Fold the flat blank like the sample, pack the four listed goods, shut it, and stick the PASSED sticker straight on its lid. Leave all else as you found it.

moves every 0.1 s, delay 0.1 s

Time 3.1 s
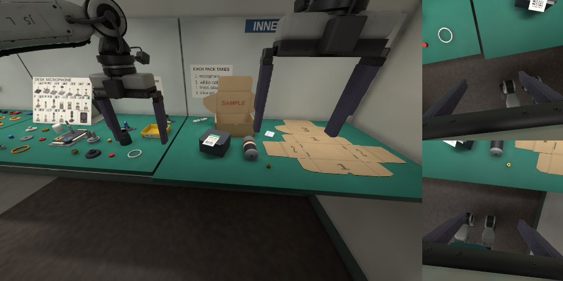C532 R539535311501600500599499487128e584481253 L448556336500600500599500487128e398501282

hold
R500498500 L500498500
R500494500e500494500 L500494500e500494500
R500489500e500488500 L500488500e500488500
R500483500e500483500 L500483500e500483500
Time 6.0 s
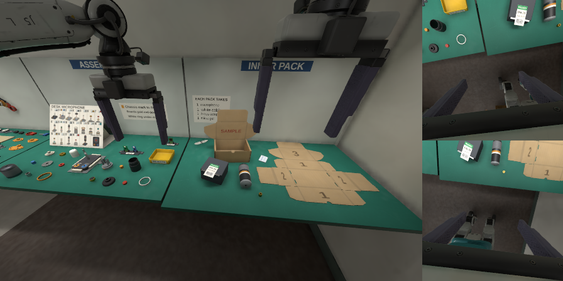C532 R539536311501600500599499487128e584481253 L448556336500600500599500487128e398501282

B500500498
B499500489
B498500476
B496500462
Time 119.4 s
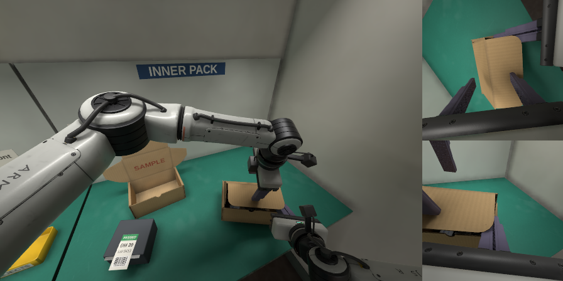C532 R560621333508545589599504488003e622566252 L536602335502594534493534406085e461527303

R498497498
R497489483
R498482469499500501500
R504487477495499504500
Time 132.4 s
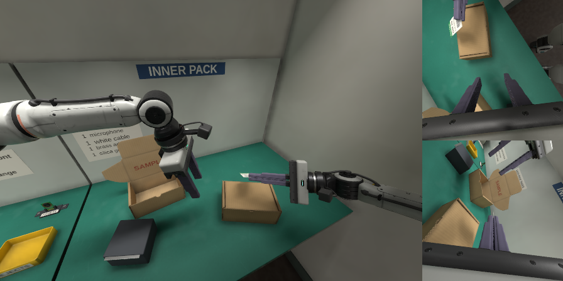C532 R534600343411526538501418557000e624552254 L488591324524597509497510401056e400528296

R503519504
R499514497
R499512494
R499511491
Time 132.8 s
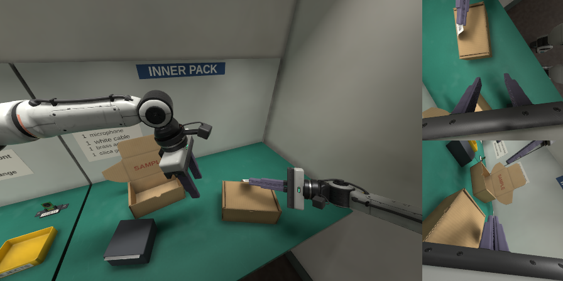C532 R535610344412525540503418557000e622560255 L488591324524597509497510401056e400528296

R500510490
R500510490
R500511491
R500512492
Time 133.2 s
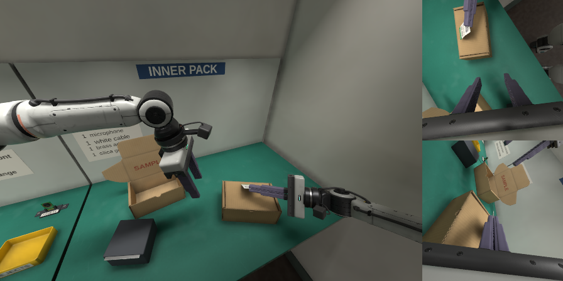C532 R535614340412525540503418557000e623562252 L488591324524597509497510401056e400528296

R499512493
R499512493
R499512495500500500510
R500508497
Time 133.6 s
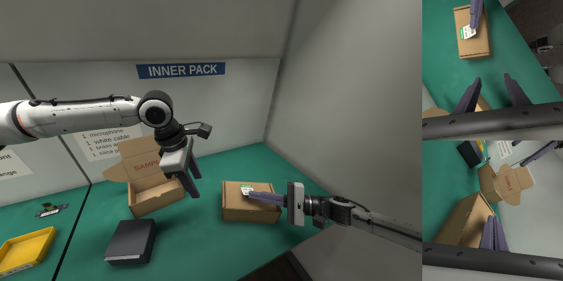C532 R535619337412525540503418557000e623564251 L488591324524597509497510401056e400528296

hold
hold
hold
hold
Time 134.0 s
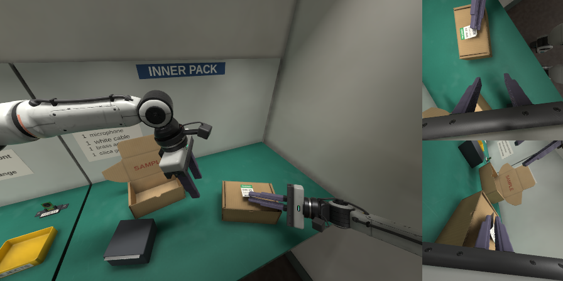C532 R535620337412525540503418557010e622565251 L488591324524597509497510401056e400528296

hold
hold
R522488490499500500500e511485488 L520506511503505501490
R544475481498500500500e521472473 L540512522506511502481
